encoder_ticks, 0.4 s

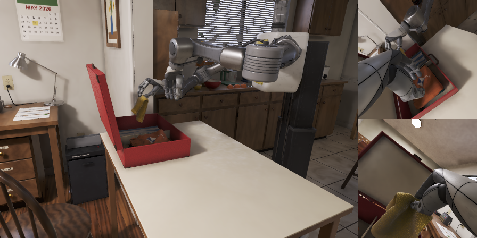R joints 53 35 -72 92 -30 -37 97, 738 38 252, 62 35 -70, 61 34 71, 4, tips 17 40 134, 18 60 136, 7 59 136, -12 52 132. L joints 49 76 -42 127 93 -64 -8, 542 248 298, -2 7 -100, -39 92 7, 30, tips 15 -27 134, 25 -74 135, 6 -74 135, -12 -74 132. Torso joints 792. Base. Camera 473 1286 522, 5 -95 -30, -100 -6 3
2654,2441,1230,3096,1712,1623,3152,4,17,40,134,18,60,136,7,59,136,-12,52,132,2607,2907,1572,3490,3108,1324,1955,30,15,-27,134,25,-74,135,6,-74,135,-12,-74,132,792,0,0,2048

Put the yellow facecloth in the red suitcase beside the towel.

2639,2403,1265,2981,1638,1703,3205,0,21,71,120,21,40,127,6,47,130,-12,51,132,2607,2907,1572,3491,3108,1324,1955,30,15,-27,134,25,-74,135,6,-75,135,-12,-74,132,792,0,0,2048
